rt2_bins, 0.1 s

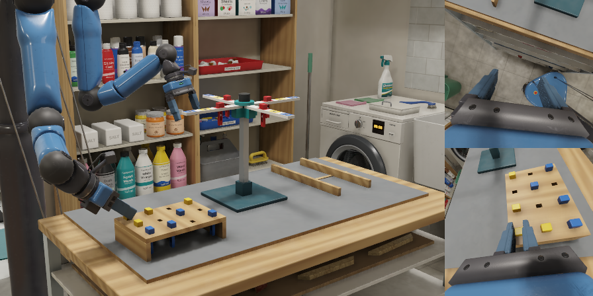R 409 -483 89, 54 54 -64, 71 -70 0, 19. L 422 196 197, 36 -16 -92, -60 -80 -9, 84. Base. Camera 843 -1802 612, -14 96 -26, 99 15 0

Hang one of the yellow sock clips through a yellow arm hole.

0 128 128 133 128 128 128 231 128 128 128 128 128 128 26 128 128 128
